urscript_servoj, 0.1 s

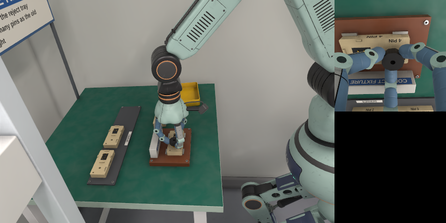R joints -9 13 113 -2 44 -47, 409 68 854, 0 0 -100, 53 85 0, 23, tips 0 -16 146, 19 11 146, -17 11 146. Torso joints 156. Base. Camera 309 647 1376, 15 -80 -58, -99 -12 -10
servoj([-0.1599, 0.2199, 1.9660, -0.0424, 0.7604, -0.8283])
rq_move(214)
set_thumb([0.000, -0.016, 0.146])
set_index([0.019, 0.011, 0.146])
set_middle([-0.017, 0.011, 0.146])
set_torso([0.156])
set_base([0.000, 0.000, 0.0000])

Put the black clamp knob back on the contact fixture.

servoj([-0.1650, 0.2204, 1.9656, -0.0440, 0.7605, -0.3331])
rq_move(241)
set_thumb([0.000, -0.003, 0.139])
set_index([0.001, 0.003, 0.137])
set_middle([0.002, 0.001, 0.135])
set_base([0.000, 0.000, 0.0001])
